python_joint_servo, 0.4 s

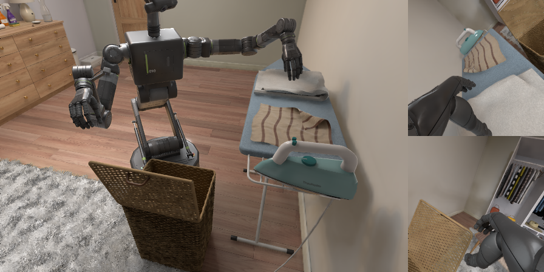R joints 38 23 18 128 23 -95 25, 519 -341 936, 49 16 -86, 83 -39 41, 60, tips 15 9 124, 21 84 126, 4 84 125, -12 85 122, -27 87 109. L joints 92 77 -50 81 89 -82 -29, 511 548 984, 12 18 -98, -89 46 -3, 96, tips 15 12 123, 21 -106 124, 4 -106 125, -13 -107 122, -28 -104 102. Torso joints 160. Camera 1347 -260 1400, -74 32 -59, 40 92 0
right.servo_j([0.667, 0.396, 0.314, 2.234, 0.400, -1.664, 0.435])
right.gripper.move(0.060)
right.move_thumb(0.015, 0.009, 0.124)
right.move_index(0.021, 0.084, 0.126)
right.move_middle(0.004, 0.084, 0.125)
right.move_ring(-0.012, 0.085, 0.122)
right.move_little(-0.027, 0.087, 0.109)
left.servo_j([1.606, 1.348, -0.868, 1.409, 1.549, -1.423, -0.514])
left.gripper.move(0.096)
left.move_thumb(0.015, 0.012, 0.123)
left.move_index(0.021, -0.106, 0.124)
left.move_middle(0.004, -0.106, 0.125)
left.move_ring(-0.013, -0.107, 0.122)
left.move_little(-0.028, -0.104, 0.102)
torso.move(0.160)

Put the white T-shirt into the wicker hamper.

right.servo_j([0.667, 0.396, 0.315, 2.235, 0.400, -1.665, 0.435])
right.move_index(0.021, 0.085, 0.126)
right.move_little(-0.027, 0.086, 0.109)
left.servo_j([1.597, 1.302, -0.891, 1.359, 1.483, -1.431, -0.663])
